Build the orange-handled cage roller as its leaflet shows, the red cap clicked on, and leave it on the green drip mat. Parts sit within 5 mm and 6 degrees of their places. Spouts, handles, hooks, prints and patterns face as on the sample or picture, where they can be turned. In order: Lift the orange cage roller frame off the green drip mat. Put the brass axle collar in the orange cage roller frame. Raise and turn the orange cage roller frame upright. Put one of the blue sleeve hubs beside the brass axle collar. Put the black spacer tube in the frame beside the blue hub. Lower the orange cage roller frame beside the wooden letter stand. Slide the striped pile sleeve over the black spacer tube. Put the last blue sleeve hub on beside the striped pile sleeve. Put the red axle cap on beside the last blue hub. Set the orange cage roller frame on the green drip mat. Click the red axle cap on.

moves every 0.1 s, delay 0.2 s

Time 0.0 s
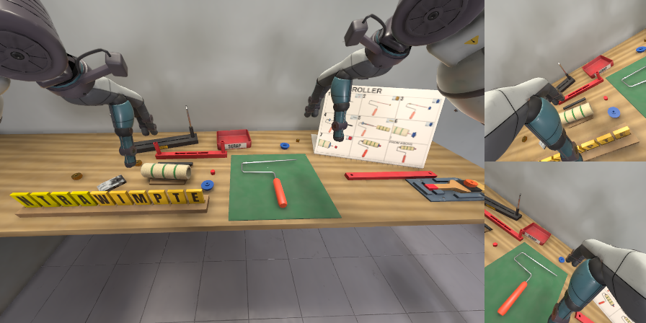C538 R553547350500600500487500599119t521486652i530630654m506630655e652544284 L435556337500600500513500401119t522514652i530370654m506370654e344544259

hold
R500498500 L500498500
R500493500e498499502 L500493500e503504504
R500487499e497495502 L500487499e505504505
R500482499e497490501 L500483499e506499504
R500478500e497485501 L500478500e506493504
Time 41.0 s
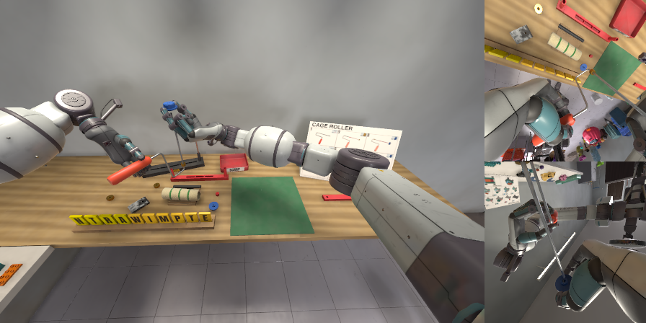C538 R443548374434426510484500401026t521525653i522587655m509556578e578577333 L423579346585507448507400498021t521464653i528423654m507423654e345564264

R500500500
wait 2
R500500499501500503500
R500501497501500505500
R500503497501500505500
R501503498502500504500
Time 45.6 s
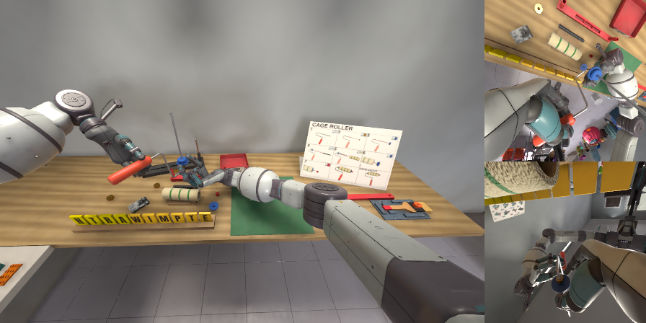C538 R446601372440420509484501401033t521520653i522592655m509556579e564602324 L423579346585507448507400498021t522464653i530423654m506423654e346564264

R529495495t500501500m500500509
R519497497t500501500e519494499
R508498499t500501500m500500504e508495501
Rm500500502
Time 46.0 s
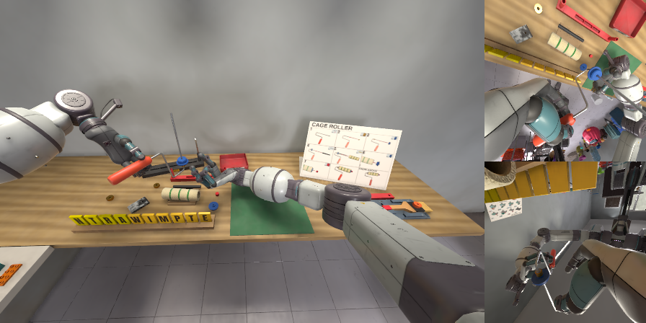C538 R458599370440420509484502401038t521518653i521598655m509554591e577601323 L422579346585507448507400498021t522464653i530423654m506423654e345564264

hold
R500500500
hold
Rt500497501i501505501m500500505
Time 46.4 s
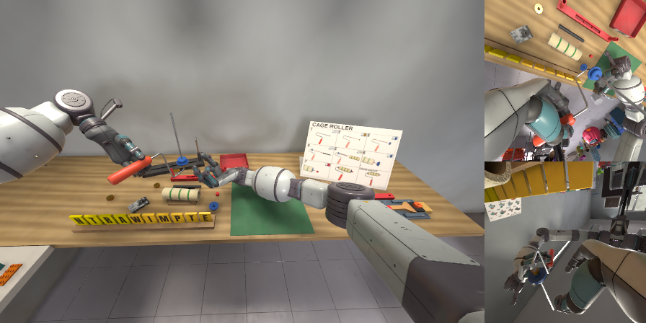C538 R458598370440420508484502401038t521518653i521598655m509554593e577600323 L423579346585507448507400498021t522464653i530423654m506423654e346564264

Rt500487502i503515502m499504525
Rt500477500i505521500m497529550
Rt501478499i507524497m497558552
Rt500481497i506517497m499568533
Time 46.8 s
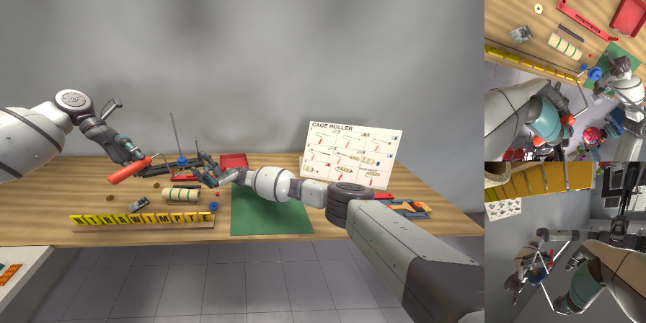C538 R458598370440420508484502401061t521505655i524613656m507560622e577600323 L423579346585507448507400498021t522464653i530423654m506423654e345564264

Rm500547510
Rm500523501
Rm500507499
hold
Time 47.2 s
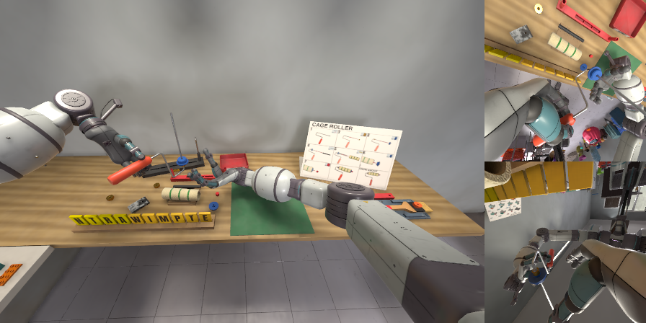C538 R458598370440420508484502401119t521487652i530630653m506628655e577600323 L423579346585507448507400498021t522464653i530423654m506423654e345564264

R501500500t500506501i500496501m500499499
R505500498502499498500t500510501i500492501m500496500
R510501496505499497500t500509501i500493501m500494500
R518501493509498495500t500507500i500495500m500494500
R525502490512496493500t500506500i500495500m500494500
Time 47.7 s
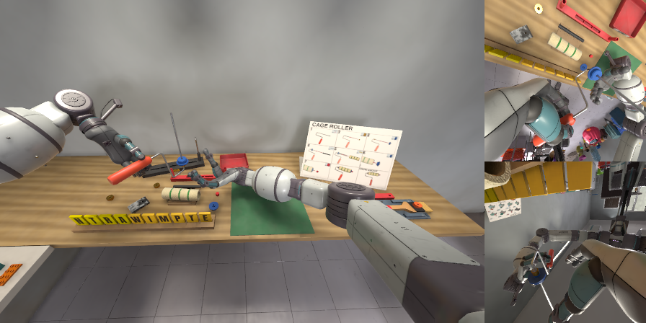C538 R460598369439421506485504401111t521494653i530623655m506627654e580599323 L423579346585507448507400498021t522464653i530423654m506423654e346564264

R530501488515495491500t500506500m500494500
R531501487516495490500t500507500i500495500m500494500e529471503
R532501487516495490500t500507500i500496500m500494500e529470502
R532501487517495491500t500506500i500495500m500494500e528471500
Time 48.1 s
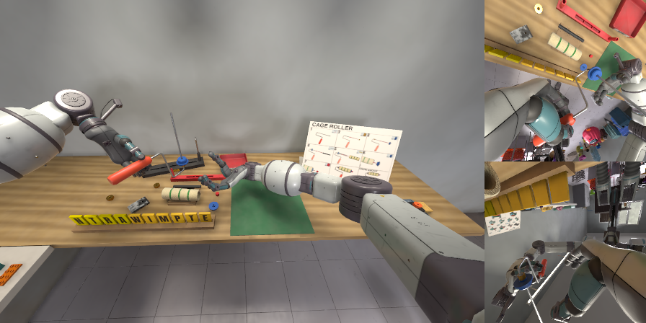C538 R470600364431429489491524403096t521502653i530617655m506619654e591589324 L423579346585507448507400498021t522464653i530423654m506423654e345564264

R531501486517495491500t500506500i500495500m500495500e528472499
R531500486517494490500t500505500i500495500m500495500e527471498
R531501486516494490500t500505500i500495500m500495500e527471496
R531500487516495490500t500504500i500495500m500495500
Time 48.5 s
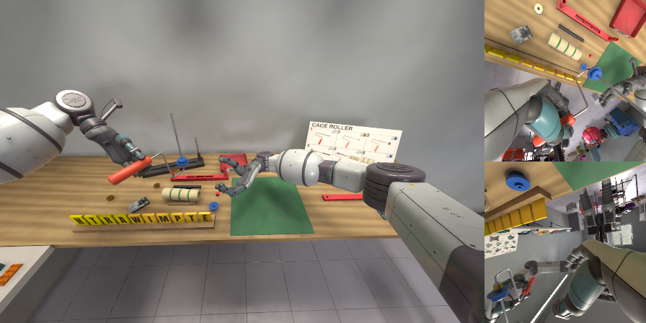C538 R483602358423444468502547412082t521509653i530611655m506612654e604578324 L423579346585507448507400498021t522464653i530423654m506423654e345564264

R531500486517495490500t500504500i500495500m500495500 L499501498
R531499486517495490500t500504500i500495500m500495500 L498503497
R531500485516494490500t500504500i500495500m500495500 L495509493501500499500
R530500485516494490500t500504500i500495500m500495500e524473489 L492514489502501499500
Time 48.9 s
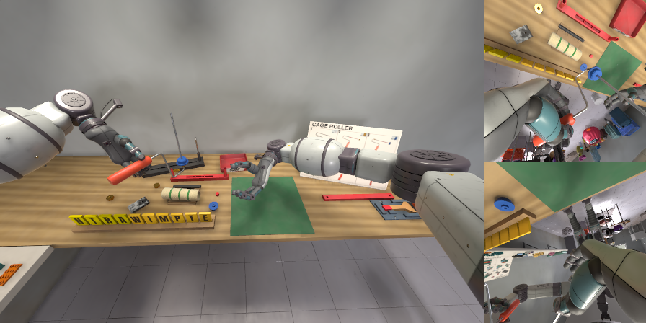C538 R497603351419466452516565426070t521514653i530605655m506606654e616566320 L422579346585507448507400498021t522464653i530423654m506423654e345564264

R529500485516495491500t500503500i500495500m500495500e524473487 L491515489
R528499486516495491500t500503500i500495500m500495500 L494511491501500499500
R523501490516495490500t500503500i500495500m500495500 L497506495
R516503496516495490500t500503500i500495500m500495500
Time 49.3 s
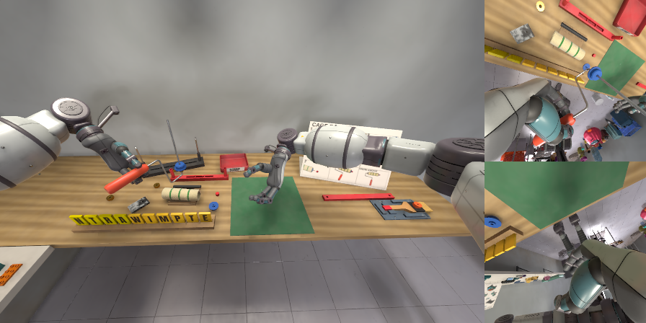C538 R510605344420490441531578445060t522519653i530598655m506600654e627556314 L419585342585507447506400496021t522464653i530423654m506423654e343566258

R504504505516496490500t500503500i500495500m500496500
R493506512516497489500t500503500i500495500m500496500
R486506516516497489500t500503500i500495500m500496500
R484507518516497490500t500503500i500495500m500496500e481482515
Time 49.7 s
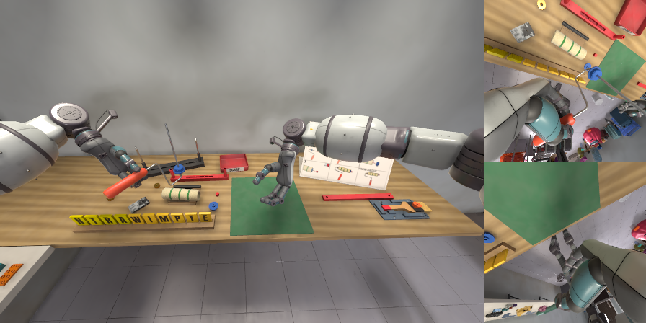C538 R515607344424516437545583467050t521522653i530592655m506594654e628549314 L419586341585507448506400496021t522464653i530423654m506423654e342566258

R484507518517497490500t500503500i500495500m500496500 L500500499
R484507518517498489500t500504500i500495500m500496500
R484507517516498490500i500495500m500496500
R484507517516498490500t500504500i500495500m500496500
